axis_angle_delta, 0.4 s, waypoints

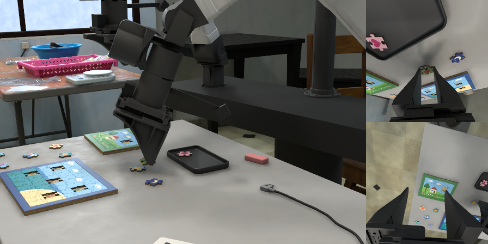R 376 -203 965, 1 -3 -100, 1 100 -3, 75. L 495 49 828, 33 -23 -91, 57 82 0, 26. Camera 944 771 1108, -57 -79 -25, -81 59 -3

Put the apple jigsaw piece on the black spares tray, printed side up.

right position: 0.0 0.0 0.0; rotation: -0.87 0.35 0.36 0.4
left position: -7.5 2.3 0.0; rotation: 0.01 0.07 -1.00 14.1; gripper: 2.2
